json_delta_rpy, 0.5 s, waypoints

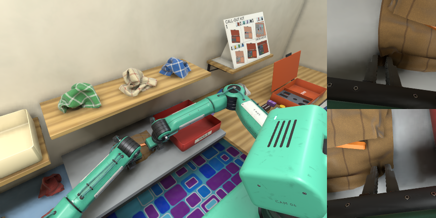R 608 -46 857, 35 -1 -94, -4 -100 0, 14. L 594 117 856, 34 -2 -94, -5 -100 0, 15. Base. Camera 65 281 1605, 64 -46 -61, -59 -81 -1

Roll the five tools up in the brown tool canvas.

{"right": {"position": {"x": 0.6, "y": 5.2, "z": -2.8}, "rotation": {"roll": -0.5, "pitch": 0.3, "yaw": -0.1}, "grip": 0.07}, "left": {"position": {"x": 0.3, "y": -4.2, "z": -3.0}, "rotation": {"roll": 0.0, "pitch": 0.1, "yaw": 0.0}, "grip": 0.07}, "base": {"forward": -0.1, "left": -0.1, "turn_left": 0.0}}
